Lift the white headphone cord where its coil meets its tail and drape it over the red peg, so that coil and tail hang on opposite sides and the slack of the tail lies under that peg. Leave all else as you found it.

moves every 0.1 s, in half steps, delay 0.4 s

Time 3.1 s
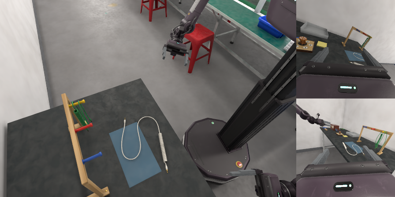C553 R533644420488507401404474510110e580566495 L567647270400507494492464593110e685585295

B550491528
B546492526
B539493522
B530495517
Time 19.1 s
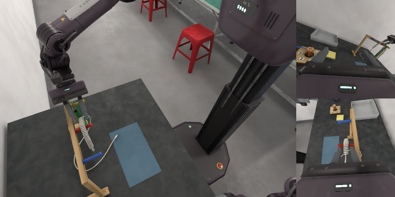C553 R444630324533571438411501454030e485549405 L545647250403507478477463590110e659584295

R498444535
R511450546e492470565
R533464561
R551474574
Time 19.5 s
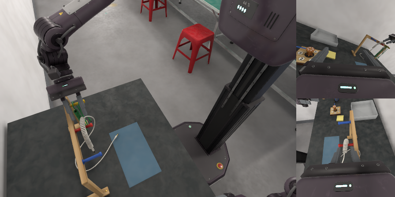C553 R443624327532571437411500454030e483546409 L545647250403507478477463590110e659584295

R561478581
R561482576
R551486563
R534490539
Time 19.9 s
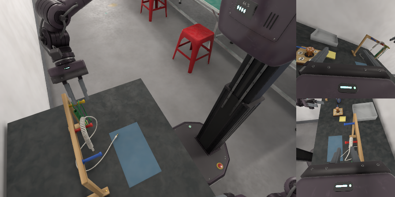C553 R448615339532571437411500455030e483542430 L545647250403507479477463590110e659585295

R515496514
R504500502
hold
hold
